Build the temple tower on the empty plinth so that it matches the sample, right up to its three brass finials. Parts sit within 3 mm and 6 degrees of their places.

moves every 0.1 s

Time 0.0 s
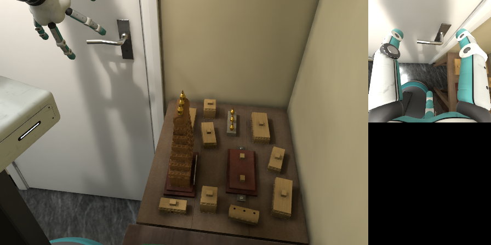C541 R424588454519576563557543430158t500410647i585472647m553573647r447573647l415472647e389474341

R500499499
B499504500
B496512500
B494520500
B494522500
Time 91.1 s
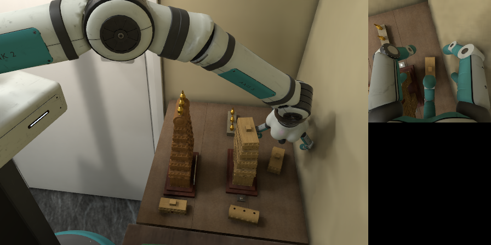C541 R573654413520586546527541413075t500443647i554482646m535547647r512483593l440481648e475547366

Rm495490500
Rm497493500l507501500
Rm498493499
Rm497492499l503500500
hold
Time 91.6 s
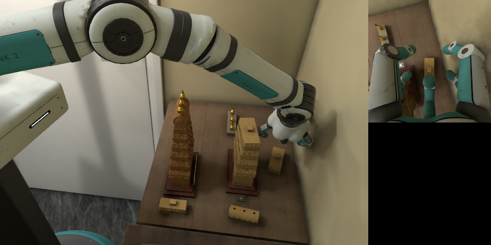C541 R574654413519586547529541413067t500443647i554482646m530535646r512483593l449482648e476547366

hold
hold
R498507499
R498516499
R498527499
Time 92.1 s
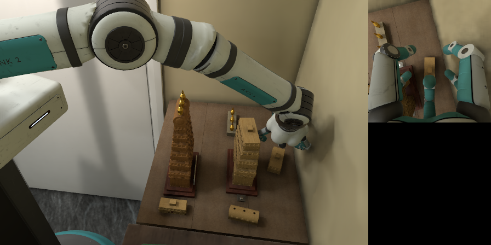C541 R574659413519586547529541413065t500443647i554482646m529533646r512483593l449483648e476550366

R498533499
R497534498
R498529498l503501499
R496526499l502502499
R496520501
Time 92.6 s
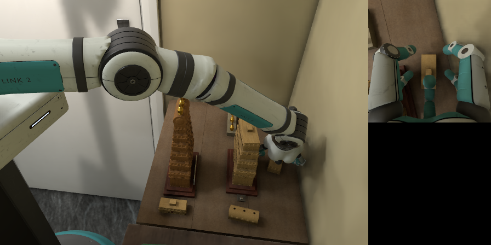C541 R574675412518586547529541413065t500443647i554482646m529533646r512483593l455484647e477566365

R496512501
R497505500l499500500
R497502500l499500500
Rl499500500
hold
hold
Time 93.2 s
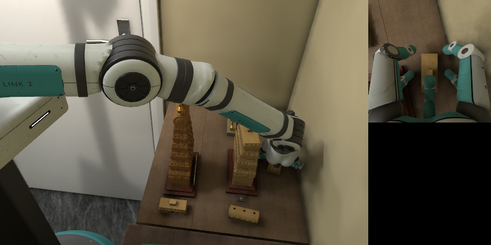C541 R573678412518586547529541413065t500443647i554482646m529533646r512483593l456485647e477569365

R498499500m493496502l501501500
Rl507503502
Rm493496502
Rm493494501
Rm493492499
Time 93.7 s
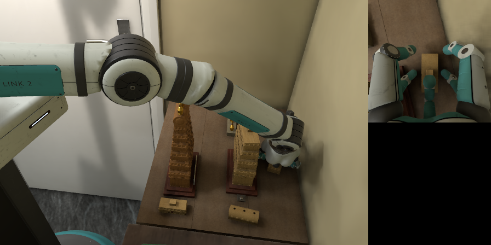C541 R573678412519586547529541413059t500443647i554482646m521528649r512483593l463488649e477569365

Rm493491499
Rm494492498
hold
hold
hold
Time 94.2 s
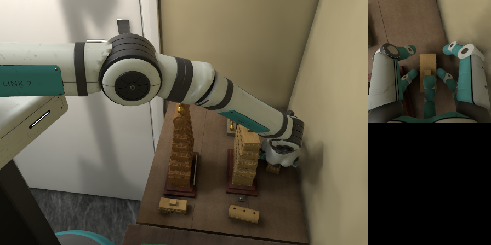C541 R573678412519586547529541413052t500443647i554482646m514519647r512483593l463488649e477569365

hold
Rm499499500
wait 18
Rm504507499l506502498
hold
Rm505507500
hold
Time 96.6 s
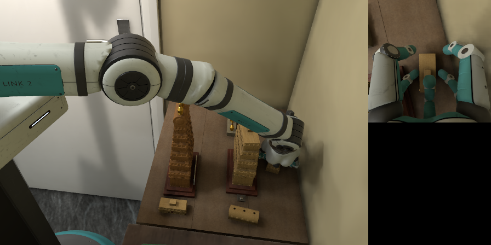C541 R573678412519586547529541413055t500443647i554482646m517524646r512483593l468489647e477569365

hold
Rm501501500
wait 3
Rm495493500l508503500
hold
Rm495493500l508503500
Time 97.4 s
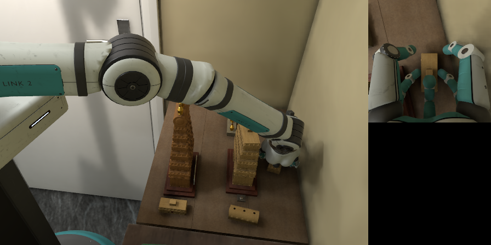C541 R573678412519586547529541413054t500443647i554482646m516522647r512483593l474491648e477569365

Rl507502499
Rm495494499l510504498
Rm493492497l512505496
Rm492491497l513506495
Rm489490495l514508493
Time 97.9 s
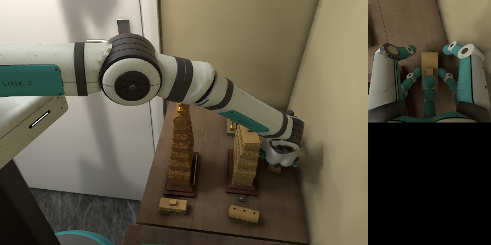C541 R573678412519586547529541413053t500443647i554482646m517520649r512483593l477491648e477569365

Rm487490493
Rm486491493l513510493
hold
hold
R498496500
R498492500
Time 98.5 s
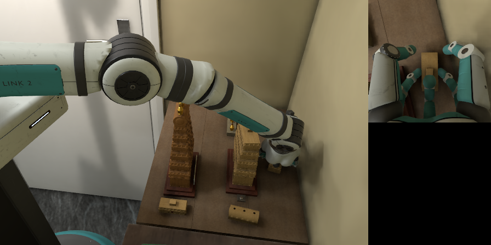C541 R573677412519586547529541413053t500443647i554482646m516520649r512483593l476492648e477568366

R498481501
R498469502499500501500
R497458505498497501500
R496452507497493501500
R494446507496486501500
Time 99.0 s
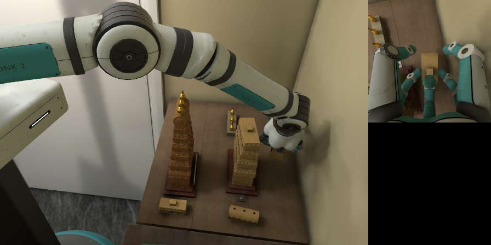C541 R572661415516588546532539414053t500443647i554482646m515521649r512483593l476492648e476554367

R491441505495479501500
R485440498496479501500
R478443490498483501500
R471453478500490501500
R467466469502496501500
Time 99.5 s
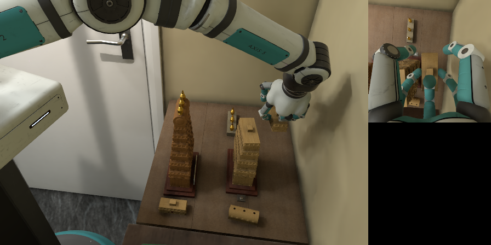C541 R563633412502590544557535425053t500443647i554482646m515521649r512483593l476492648e472532365

R464479462503500500500
R462488460503500500500
R465495465502500501500
R472499473
R482501484
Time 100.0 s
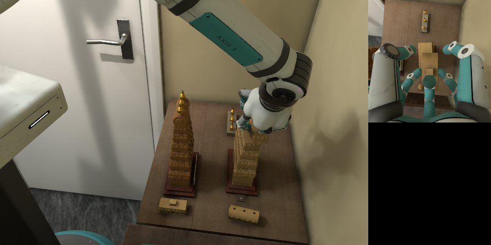C541 R546627394502588547557538427053t500443647i554482646m515521649r512483593l476492648e462512355

R490500492
R496499497501499500500
hold
hold
hold
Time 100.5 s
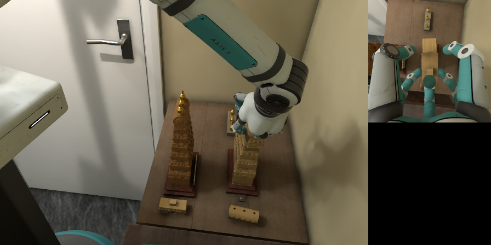C541 R544627392501588548557539428053t500443647i554482646m515521649r512483593l476492648e462510354

hold
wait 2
R498499508501500500500
R499500517502499500500
R499501520503498499500
R499500517503499499500
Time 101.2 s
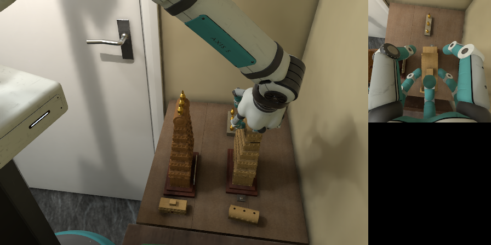C541 R544628399501586551558541430053t500443647i554482646m515521649r512483593l476492648e462512356

R499499512502499499500
R499500509
R498501505
R498502502
hold
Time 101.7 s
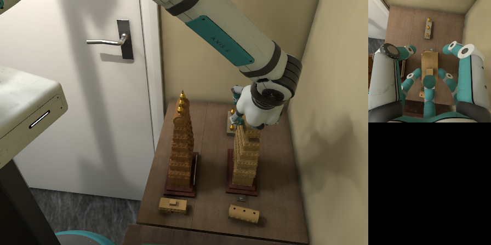C541 R544629402501586552559541431053t500443647i554482646m515521649r512483593l476492648e463513358

R499501500
R499502499
R498503499
R499504499
R498506500
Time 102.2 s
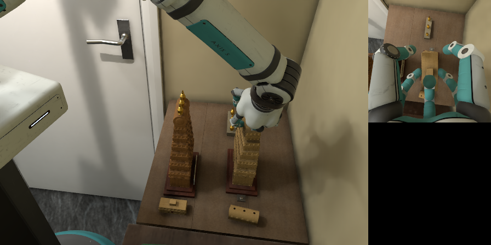C541 R544631402501586552559541431053t500443647i554482646m515521649r512483593l476492648e464514358

hold
hold
hold
R498499499500502500500
R499499499500504500500
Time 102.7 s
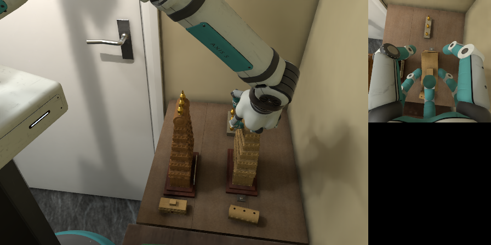C541 R544632402502586552558541430053t500443647i554482646m515521649r512483593l476493648e464514358

R499499500500506500500
R498499500500507500500
R498498499500508500500
R498498499500508500500
R499499500501507500500
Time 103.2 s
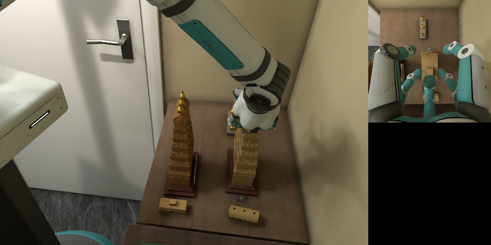C541 R544632402509586551548542423053t500443647i554482646m515521649r512483593l476493648e462512358

R499499500500506500500
R499499499500504500500
R499499500500503499500
hold
hold
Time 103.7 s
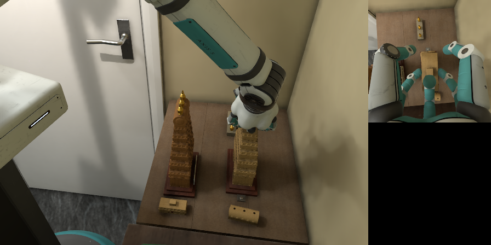C541 R544632402512585551543541420053t500443647i554482646m515521649r512483593l476493648e461511359

hold
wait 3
R498498499500498500500
R499498499500496500500
R499499499500496500500
R499499499500496500500
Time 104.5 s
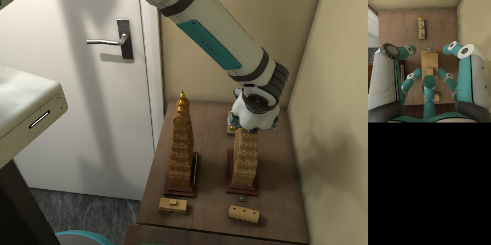C541 R544632402509585551547541422053t500443647i554482646m515521649r512483593l476493648e462511359

hold
hold
R498499500500499500500
hold
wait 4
Rt500486501i514496500m506508501l492497500
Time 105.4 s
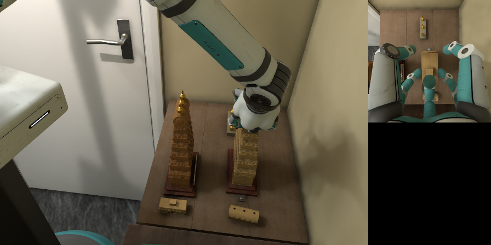C541 R544632402508585551549541423053t500443647i554482646m515521649r512483593l476493648e462512359

Rt500482499i517495499m505507499l493498499
Rt500472495i517495498l493498499
Rt500473492i517495497m505507499l492497499
Rt500477493i517495496m506508500l491497500
Rt500485495i517495495m506508500l490496500
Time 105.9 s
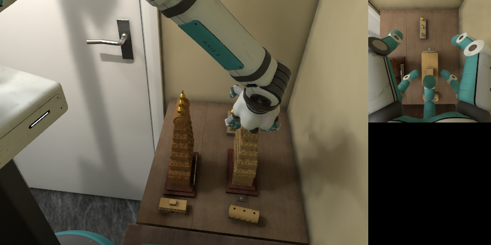C541 R544632402508585551549542423084t500408641i578475644m522530648r512483593l466490647e462512359

Rt500490496i516494493m506509499l489496500
Rt500491497i514495494m506509499l489496500
Rt500492497i511496495m507509499l489496499
Rt500493497i507498497m505507499l490497499
Rt500493497i506498498
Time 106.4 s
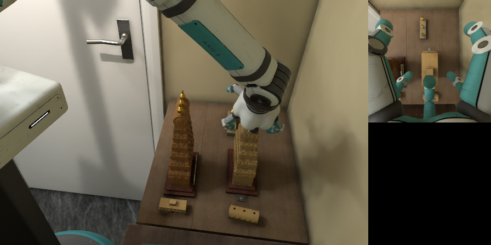C541 R544632402508585551549542423103t500394636i597469637m531543647r512483593l451484647e462512359

Rt500493496i505498498
R499498499t500493496i505498498m501501500
R499495499t500493495i505498497
R499490499i505499497
R498478498t500494495i505499497
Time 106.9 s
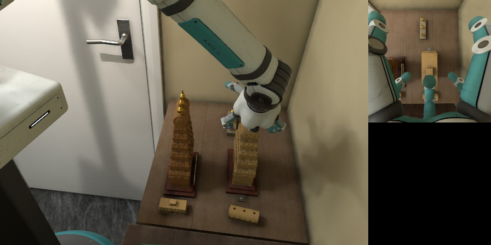C541 R544631402508585551549541423111t500385631i603466634m532544646r512483593l447483646e462511358

R496466493t500494495i505499497
R490457480501500500500t500494495i505498497
R483455467t500494495i505498497
R474464456501500500500t500494495i505498497
R466478451501500500500t500494495
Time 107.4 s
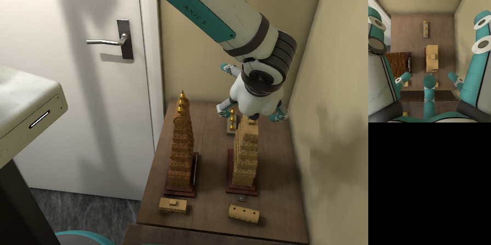C541 R538611389509585552549542424114t500380627i610464630m532544646r512483593l447483646e450497351

R460496451
R456512455t500499499
R455527461500499501500t500501501
R456537468
R458544475
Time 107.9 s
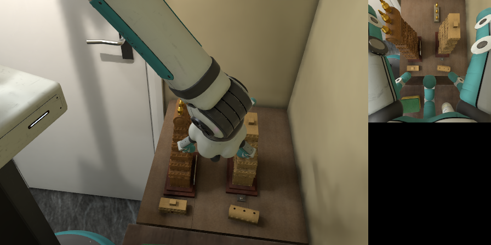C541 R516619367508584553549543424116t500377624i611464630m532544646r512483593l447483646e442491342

R460549480498500501500
R463552484
R465554488498500501500
R469555492
R473553495
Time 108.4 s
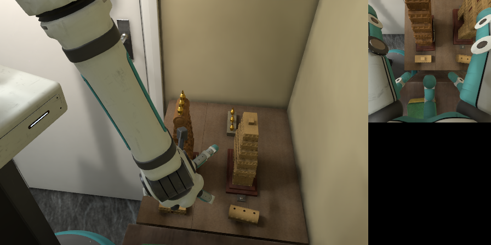C541 R498648359507585552549542424116t500377625i611464630m532544646r512483593l447483646e453501335

R480544499499500500500
R486533502
R493519502
R497508501
R499502501
